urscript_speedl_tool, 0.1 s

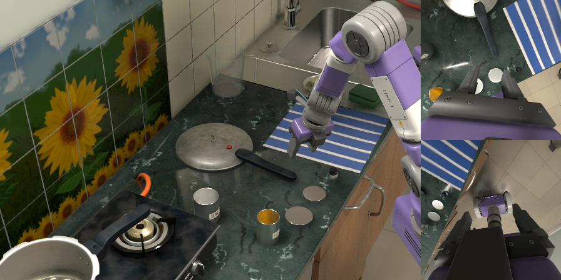R 534 1005 1554, 0 100 0, 97 0 26, 94. L 198 1106 1441, -17 93 33, 91 2 41, 50. Camera 1264, -2 60 80, 100 4 0

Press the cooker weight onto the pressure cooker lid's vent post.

speedl(in_tool([0.000, -0.001, 0.000, 0.00, 0.00, 0.00]), a=5) # right
rq_move(0) # right
speedl(in_tool([-0.030, 0.053, 0.058, -0.05, 0.03, -0.05]), a=5) # left
rq_move(118) # left
